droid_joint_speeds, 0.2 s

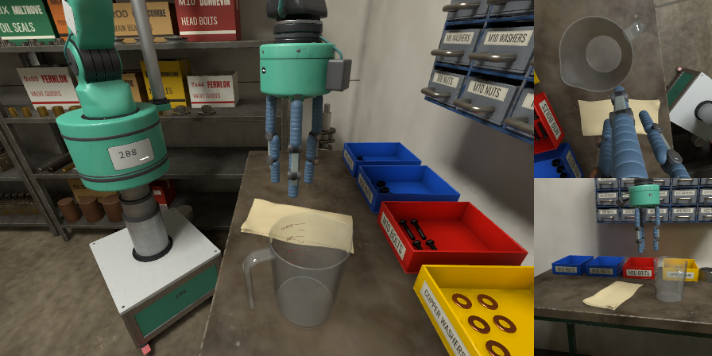R joints -5 32 21 68 -3 58 22, 888 60 1055, 4 -4 -100, -27 -96 3, 50. Torso joints 156. Camera 1131 -218 1261, -65 59 -48, 68 73 -2

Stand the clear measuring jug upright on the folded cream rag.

[0.04, 0.24, -0.10, -0.28, -0.01, 0.12, -0.07, 0.61, 0.000]
